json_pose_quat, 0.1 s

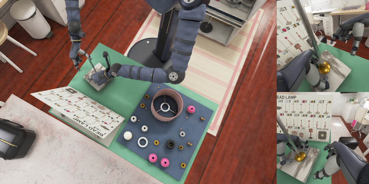R 571 -49 69, -13 56 -82, 97 23 0, 59, tips 15 -4 125, 15 97 125, 6 43 75, -10 41 66, -22 39 59. L 543 58 42, -7 -42 -91, -99 17 0, 37, tips 15 -11 112, 15 -83 114, 7 -43 69, -10 -42 59, -22 -40 54. Base. Camera 602 554 1081, -18 -24 -95, -80 60 0
{"right": {"position": [0.571, -0.049, 0.069], "rotation": [0.236, -0.591, -0.749, -0.187], "gripper": 0.059, "thumb": [0.015, -0.004, 0.125], "index": [0.015, 0.097, 0.125], "middle": [0.006, 0.043, 0.075], "ring": [-0.010, 0.041, 0.066], "little": [-0.022, 0.039, 0.059]}, "left": {"position": [0.543, 0.058, 0.042], "rotation": [0.165, 0.630, -0.746, 0.140], "gripper": 0.037, "thumb": [0.015, -0.011, 0.112], "index": [0.015, -0.083, 0.114], "middle": [0.007, -0.043, 0.069], "ring": [-0.010, -0.042, 0.059], "little": [-0.022, -0.040, 0.054]}, "base": [0.000, 0.000, 0.000]}

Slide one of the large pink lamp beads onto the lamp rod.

{"right": {"little": [-0.021, 0.039, 0.059]}, "left": {"position": [0.547, 0.084, 0.062], "middle": [0.007, -0.043, 0.073], "ring": [-0.010, -0.042, 0.063], "little": [-0.022, -0.040, 0.057]}}
